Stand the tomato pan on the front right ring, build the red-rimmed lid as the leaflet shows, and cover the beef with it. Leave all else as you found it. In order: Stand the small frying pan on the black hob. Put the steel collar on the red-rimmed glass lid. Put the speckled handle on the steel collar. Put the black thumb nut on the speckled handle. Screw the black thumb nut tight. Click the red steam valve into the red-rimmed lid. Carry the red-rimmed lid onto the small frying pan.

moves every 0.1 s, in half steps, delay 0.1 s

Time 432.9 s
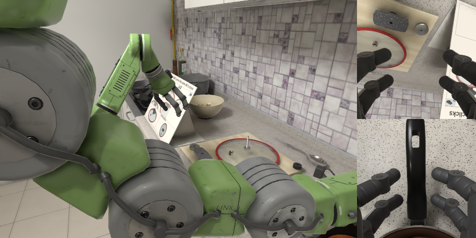C523 R573615361453577542566500575031t518476646i518523647m482523647r482477647e528558314 L492571449537588531437500577059t518538646i518463646m482463646r482538646e426569394

Rt500505500i500494500m500494500r500506500
Rt500504500i500494500m500494500r500506500
Rt500505500i500494499m500499499r500501499
Rt500502500i500499499m500500499
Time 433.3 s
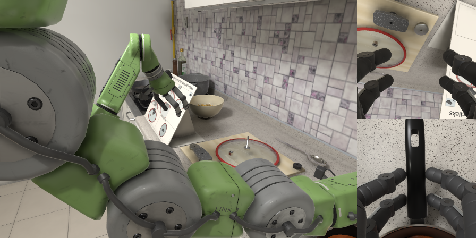C523 R573615361453578542566500575019t518482647i518517647m482519647r482480647e528558314 L492571449537588531437500577059t518538646i518463646m482463646r482538646e426569394

Rt500503499i500494498m500492497r500508497
Rt500505497i500490496m500487496r500512496
Rt500505498
Rt500509496i500485494m500483494r500517494
Rt500523489i500467482m500465482r500535482
Rt500536477i500451463m500450462r500551462
Rt500541471i500446452m500445451r500556451
Rm500445452r500555452
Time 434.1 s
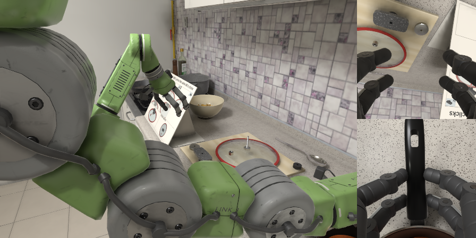C523 R573615361453577542566500575014t518485645i518515646m482517646r482484646e528558314 L492571449537588531437500577059t518538646i518463646m482463646r482538646e426569394

Rt500539473
Rr500554453
R498492500
R498490500
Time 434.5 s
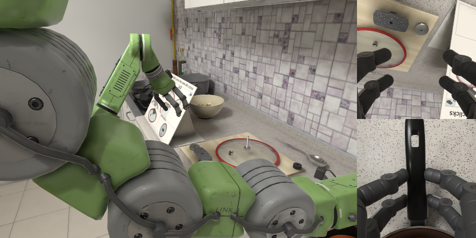C523 R573615361452577543566500575014t518485644i518515646m482517646r482484646e528558314 L492571449537588531437500577059t518538646i518463646m482463646r482538646e426569394

R498484500
R496480499
R496476499
R496476499
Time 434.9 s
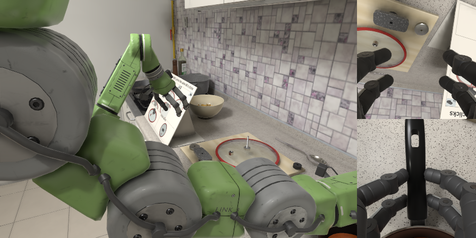C523 R573612361452577543566499575014t518485644i518515645m482517646r482484646e528557314 L493571449537588531437500577059t518538646i518463646m482463646r482538646e426569394

R496476499
R498480500
R498486500
hold
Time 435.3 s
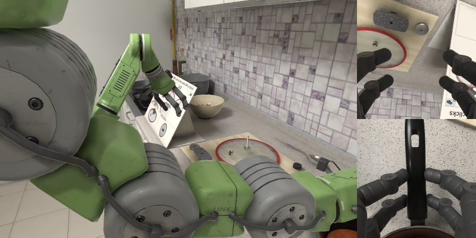C523 R573609361452577543566500575014t518485644i518515645m482517646r482484646e528556314 L492571449537588531437500577059t518538646i518463646m482463646r482538646e426569394

hold
R498496500497500497500
R498494500
R496484499497500495500
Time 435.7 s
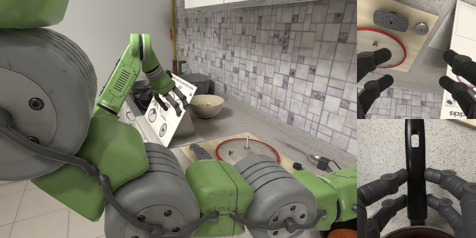C523 R573609361452577542566500575014t518485644i518515645m482517646r482484646e528556314 L492571449537588531437500577059t518538646i518463646m482463646r482538646e426569394

R496470499
R502452500
R510440500499504498500
R524428502499508498500
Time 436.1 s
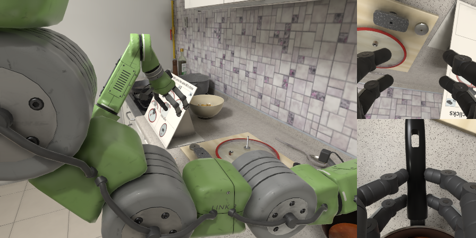C523 R574601361453577543567499574014t518485644i518515645m482517646r482484646e528553314 L492571449537588531437500577059t518538646i518463646m482463646r482538646e426569394

R536422502499510498500
R545418502499512498500
R545420502497512497500
R545418502497512497500
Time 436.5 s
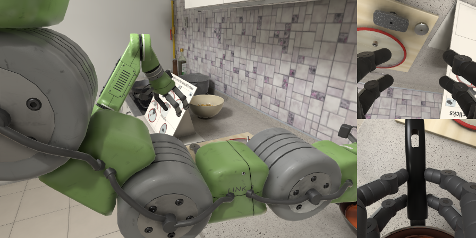C523 R583585362457577547573500568014t518485644i518515645m482517646r482484646e535542314 L493571449537588531437500577059t518538646i518463646m482463646r482538646e426569394

R543420502499512498500
R536428502499512498500
R531438501499510496500t500538474m500445451
R520452501497508495500
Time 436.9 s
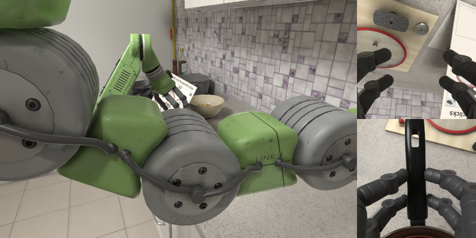C523 R592571362461577550578499562014t518485644i518515645m482517646r482484646e541531314 L493571449537588531437500577059t518538646i518463646m482463646r482538646e426569394

R515466499497506497500
R504480501
hold
hold
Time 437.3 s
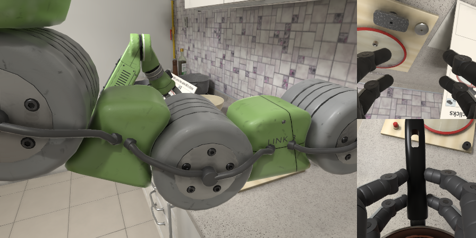C523 R595567363462577551580500560014t518485644i518515645m482517646r482484646e543528314 L493571449537588531437500577059t518538646i518463646m482463646r482538646e426569394

R496494499
hold
hold
hold
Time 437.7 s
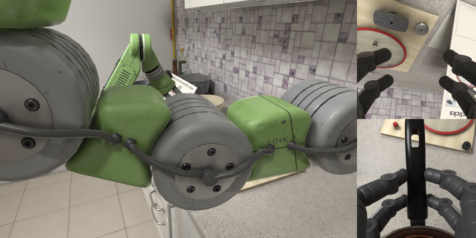C523 R595567363462577551580500560014t518485644i518515645m482517646r482484646e543528314 L492571449537588531437500577059t518538646i518463646m482463646r482538646e426569394

hold
hold
R492496500
hold
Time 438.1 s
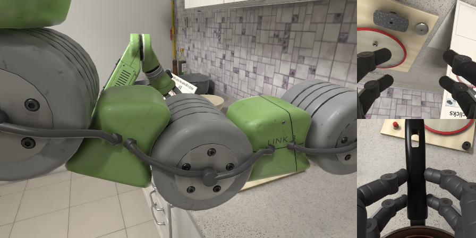C523 R595567363462577551580499560014t518485644i518515645m482517646r482484646e543528314 L493571449537588531437500577059t518538646i518463646m482463646r482538646e426569394

hold
hold
R496494499 B501501500
B502504501
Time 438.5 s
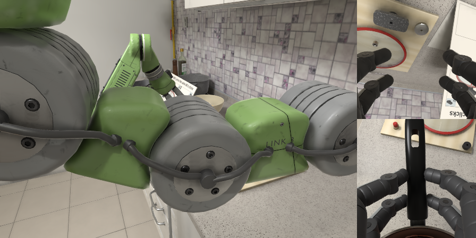C523 R594567363462577551580499560014t518485644i518515645m482517646r482484646e543528314 L492571449537588531437500577059t518538646i518463646m482463646r482538646e426569394

B505509503
B508514505
B512519506
B514523508
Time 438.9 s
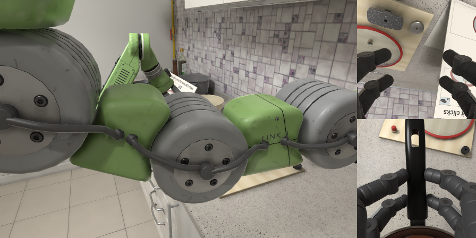C523 R593567370461577551579499561014t518485644i518515645m482517646r482484646e542528322 L490571455537588531436500577059t518538646i518463646m482463646r482538646e424569400

B517528509
B519532511
B521537512
B523541514
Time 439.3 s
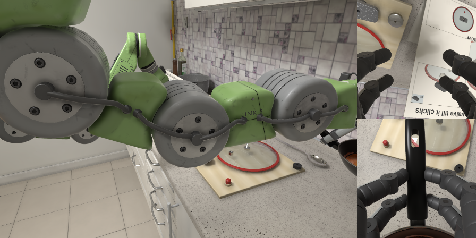C523 R590567388460577549577499563014t518485644i518515645m482517646r482484646e540528335 L485571470536588532434500575059t518538646i518463646m482463646r482538646e421569411

B526544515
B528548516
B529551517
B531554518
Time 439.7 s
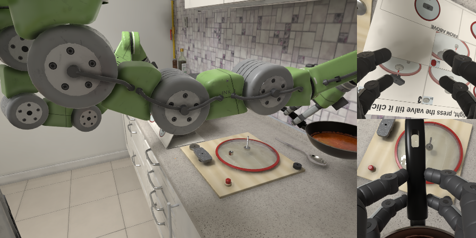C523 R582567421458577547574500567014t518485644i518515645m482517646r482484646e535528369 L473571498534588534430500571059t518538646i518463646m482463646r482538646e411569438

B533557519
B535560519
B536562520
B536563521
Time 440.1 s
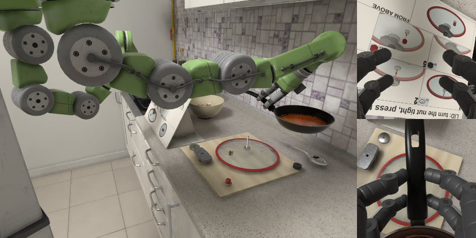C523 R571567459455577545570499571014t518485644i518515645m482517646r482484646e527528403 L458571529532588536426500567059t518538646i518463646m482463646r482538646e400569465

B537564522
B538566522
B538566522
B538567522
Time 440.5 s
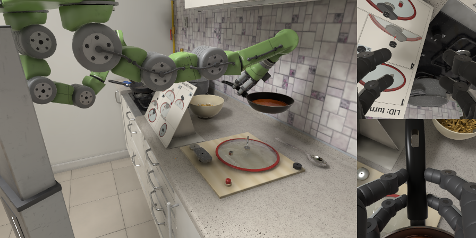C523 R557567500452577542566500576014t518485644i518515645m482517646r482484646e516528441 L439571562530588538422500562059t518538646i518463646m482463646r482538646e385569495

B539567522
B539567522
B538566522
B537565522
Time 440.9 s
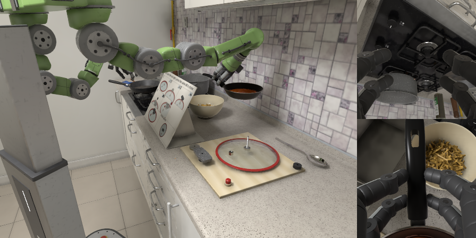C523 R539567540450577539561500580014t518485644i518515645m482517646r482484646e502528479 L418571595528588539418500557059t518538646i518463646m482463646r482538646e368569524

Rt500538475m500445450 B536563521
B535561520
B534559519
B533558519
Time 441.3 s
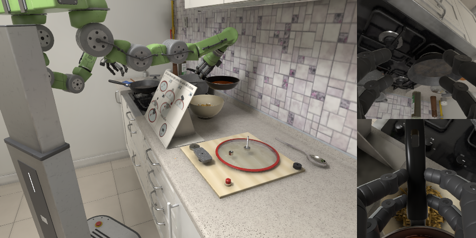C523 R520567576448577536556500583014t518485644i518515645m482517646r482484646e487528513 L396571624525588541415500552059t518538646i518463646m482463646r482538646e351569550

B532555518
B530551517
B528548516
B526545515
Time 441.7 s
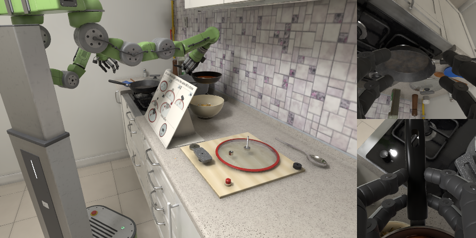C523 R503567607446577533551500586014t518485644i518515645m482517646r482484646e473528542 L376571648523588542412500548059t518538646i518463646m482463646r482538646e335569572

B524541514
B522537512
B519532511
B516528509
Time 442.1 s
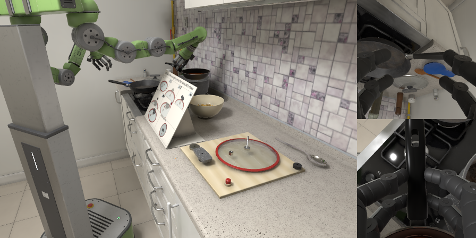C523 R489567628445577531548500588014t518485644i518515645m482517646r482484646e462528562 L361571664522588543411500545059t518538646i518463646m482463646r482538646e323569587

B514524508
B511519506
B509514505
B506509503
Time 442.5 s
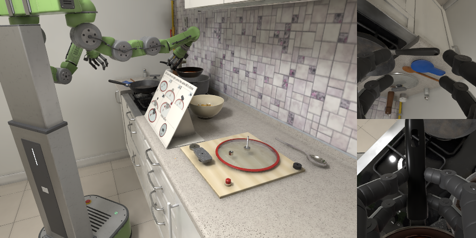C523 R482567639444577530546500589014t518485644i518515645m482517646r482484646e456528572 L353571673521588543410500543059t518538646i518463646m482463646r482538646e316569594

hold
hold
hold
hold
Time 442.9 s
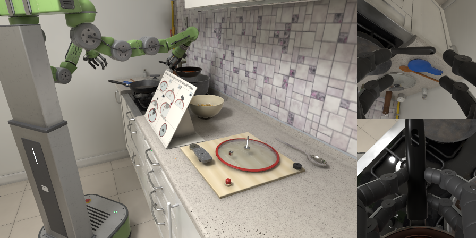C523 R481567640444577530546500589014t518485644i518515645m482517646r482484646e455528574 L352571673521588544410500543059t518538646i518463646m482463646r482538646e315569595

hold
hold
R478498498
R463500496
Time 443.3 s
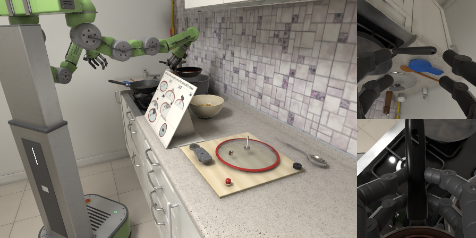C523 R480567639444577530546499589014t518485644i518515645m482517646r482484646e455529573 L352571674521588544410500543059t518538646i518463646m482463646r482538646e316569596

R445506492
R432506492500498497500
R417510492498496499500
R405512493
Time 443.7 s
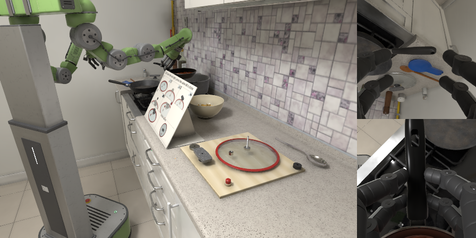C523 R467570639444577530545499589014t518485644i518515645m482517646r482484646e445537570 L352571673521588544410500543059t518538646i518463646m482463646r482538646e316569596

R398516493497496498500
R397516494
R397516494498494499500
R397518494498494499500
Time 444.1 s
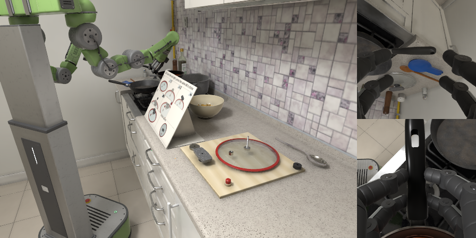C523 R446574637444578528543499590014t518485644i518515645m482517646r482484646e431546566 L352571674521588544410500543059t518538646i518463646m482463646r482538646e316569596

R401526495498488499500
R404538498498480499500
R420550500498472499500
R439556503497466498500
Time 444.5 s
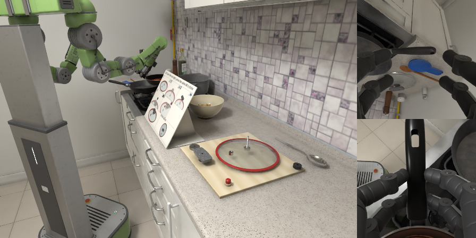C523 R427582637440577520531499595014t518485644i518515645m482517646r482484646e421554564 L352571673521588544410500543059t518538646i518463646m482463646r482538646e316569596

R458558505497464498500
R471556505498464499500
R479556504500464497500
R481556505500466497500
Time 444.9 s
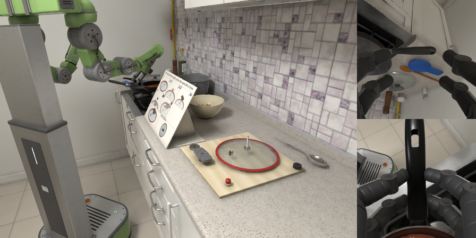C523 R420594638436577503505501600014t518485644i518515645m482517646r482484646e419553570 L352571674521588544410500543059t518538646i518463646m482463646r482538646e316569596

R484554510500476497500e503498535
R485548516501486496500e502508530 Le502498504
R489542517501494496500
R492534514501498496500
